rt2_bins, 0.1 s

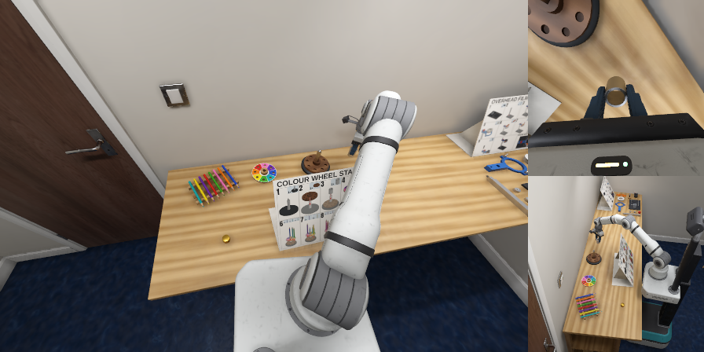R 667 -345 111, 0 -1 -100, 84 -54 0, 32. Base. Camera -1 144 784, 62 -4 -78, -7 -100 0

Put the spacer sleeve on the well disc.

0 128 145 137 129 128 137 204 128 128 128
